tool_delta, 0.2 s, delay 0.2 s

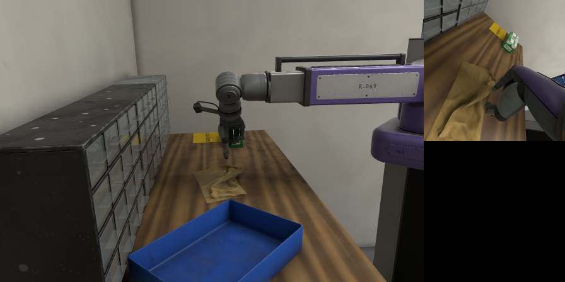R 35 315 961, -1 100 -9, 11 9 99, 14, tips 15 24 122, 15 70 123, 7 36 86, -9 31 79, -18 32 70. Camera 423, -1 28 96, 100 3 0

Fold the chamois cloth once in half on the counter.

R498518506500500506501t500500500i500500500m500500499r500500498l500500501
